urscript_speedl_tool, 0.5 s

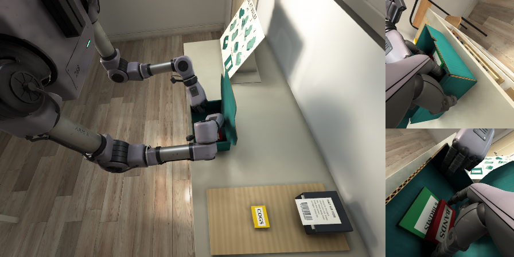R 49 728 456, 31 95 4, 2 -4 100, 65, tips 15 -8 124, 25 101 126, 5 43 70, -11 41 62, -27 38 56. L -17 729 596, 34 93 12, -10 -9 99, 4, tips 13 -38 123, 21 -57 124, 5 -57 124, -12 -44 55, -28 -40 50. Base. Camera 1559, -7 83 55, 100 8 0

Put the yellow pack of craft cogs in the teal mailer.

speedl(in_tool([-0.021, -0.008, -0.074, 0.00, 0.00, 0.00]), a=5) # right
rq_move(82) # right
set_thumb([0.000, 0.000, 0.000]) # right
set_index([0.000, 0.000, 0.000]) # right
set_middle([0.000, 0.002, 0.004]) # right
set_ring([0.000, -0.002, 0.004]) # right
set_little([0.001, -0.002, 0.004]) # right
speedl(in_tool([0.000, 0.000, 0.000, 0.00, 0.00, 0.00]), a=5) # left
rq_move(254) # left
set_thumb([0.000, 0.000, 0.000]) # left
set_index([0.000, 0.000, 0.000]) # left
set_middle([0.000, 0.000, 0.000]) # left
set_ring([0.000, 0.000, 0.000]) # left
set_little([0.000, 0.000, 0.000]) # left
set_base([0.000, 0.000, 0.000])
